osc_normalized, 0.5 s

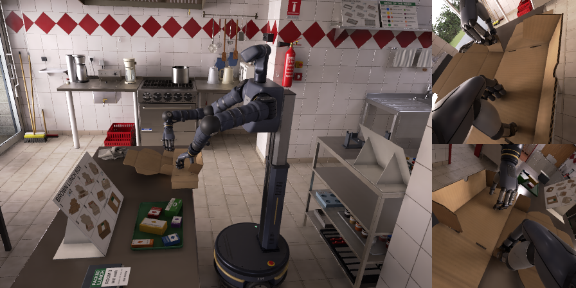R 548 -167 945, -7 0 -100, 1 100 0, 0, tips 14 39 124, 17 51 125, 4 52 124, -12 52 121, -28 50 109. L 464 23 897, 1 -1 -100, -67 74 -1, 62, tips 15 -8 124, 21 -85 125, 4 -85 125, -13 -86 122, -27 -88 109. Base. Camera 538 1677 1740, -14 -91 -38, -99 14 3

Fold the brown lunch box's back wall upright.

[-0.170, 0.080, -0.045, 0.000, -0.063, 0.144, 1.00, -0.002, -0.007, 0.006, 0.000, 0.000, 0.000, 0.001, 0.006, 0.006, -0.003, 0.008, 0.002, -0.006, -0.001, -0.001, 0.000, 0.000, 0.000, 0.000, 0.000, 0.000, 0.02, -0.001, -0.003, 0.006, 0.006, 0.001, -0.005, 0.000, 0.000, 0.000, 0.000, 0.000, 0.000, 0.000, 0.000, 0.000, 0.000, 0.000, 0.000]
